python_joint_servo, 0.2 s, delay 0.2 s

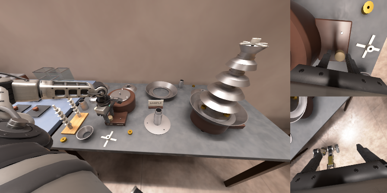R joints 128 66 -111 109 -71 98 -138, 388 -309 307, 0 0 -100, 0 -100 0, 110. L joints 35 87 -58 109 -100 68 -48, 335 433 52, 2 -1 -100, -94 -33 -1, 46. Torso joints 353. Base. Head 31 38. Camera 114 45 519, 67 41 -61, 52 -85 0
right.servo_j([2.236, 1.145, -1.937, 1.907, -1.240, 1.716, -2.405])
right.gripper.move(0.110)
left.servo_j([0.610, 1.524, -1.013, 1.895, -1.741, 1.186, -0.840])
left.gripper.move(0.046)
torso.move(0.353)
base.move(0.000, 0.000, 0.000)
head.move(0.549, 0.660)

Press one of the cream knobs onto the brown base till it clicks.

right.servo_j([2.236, 1.146, -1.938, 1.907, -1.240, 1.716, -2.406])
left.servo_j([0.630, 1.553, -0.991, 1.925, -1.713, 1.222, -0.839])
